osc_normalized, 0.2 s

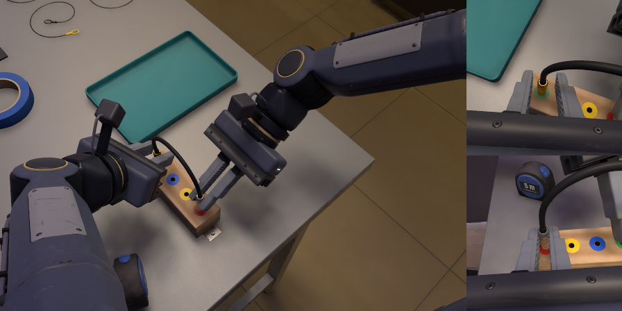R 484 133 930, -12 82 -56, 99 15 0, 11. L 583 154 934, 33 -68 -66, -90 -43 0, 26. Camera 251 262 1499, 41 -31 -86, -55 -83 4

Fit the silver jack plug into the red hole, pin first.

[0.001, -0.005, -0.027, 0.000, 0.000, 0.000, 1.00, 0.000, 0.000, 0.000, 0.000, 0.000, 0.000, 0.53]
